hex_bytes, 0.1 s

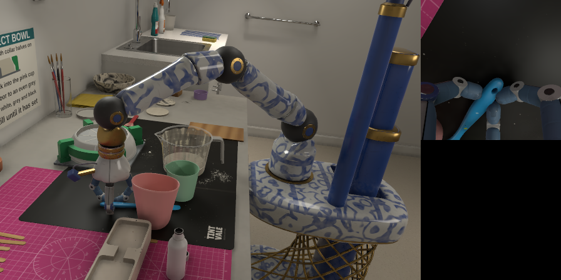R -193 546 745, 0 100 0, -13 0 99, 16, tips 0 -20 131, 10 9 130, -10 10 130. Base. Camera 549, 4 41 91, 99 -10 0

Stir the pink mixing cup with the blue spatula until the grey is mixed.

800800800800800800FD7800800800800800800800800800800800800
